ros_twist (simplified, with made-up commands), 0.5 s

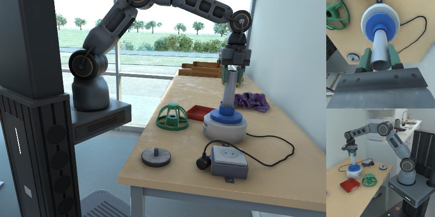R 312 -464 222, 0 0 -100, 58 -82 0, 38. Base. Camera -480 -734 382, 77 55 -33, 59 -81 4

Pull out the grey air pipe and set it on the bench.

twist: {linear: {x: -0.001, y: 0.001, z: 0.025}, angular: {x: 0.00, y: 0.00, z: 0.00}}
gripper: {position: 0.001}
cmd_vel: {linear: {x: 0.000, y: 0.000}, angular: {z: 0.000}}
